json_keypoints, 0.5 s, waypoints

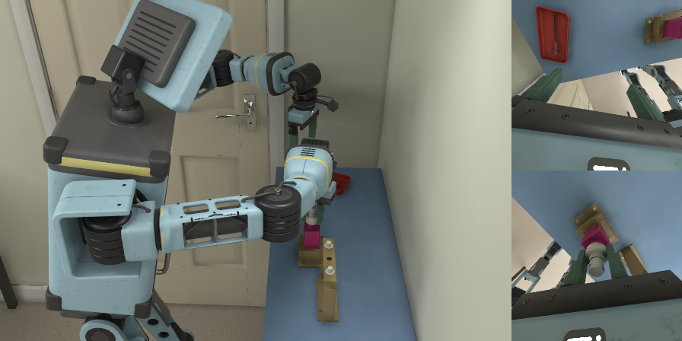R 470 79 984, 0 0 -100, 88 -48 0, 32. L 473 312 1085, 0 0 -100, -55 -83 0, 110. Base. Camera 278 -1108 1931, 3 83 -55, 100 -5 -3
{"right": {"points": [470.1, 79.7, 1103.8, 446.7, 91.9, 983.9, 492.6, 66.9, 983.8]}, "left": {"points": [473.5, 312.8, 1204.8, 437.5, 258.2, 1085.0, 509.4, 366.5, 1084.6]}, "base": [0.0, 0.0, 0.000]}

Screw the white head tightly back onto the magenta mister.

{"right": {"points": [470.3, 79.4, 1098.3, 463.3, 86.8, 978.3, 476.2, 71.6, 978.2]}, "left": {"points": [473.5, 312.9, 1204.9, 437.5, 258.2, 1085.1, 509.4, 366.5, 1084.7]}}
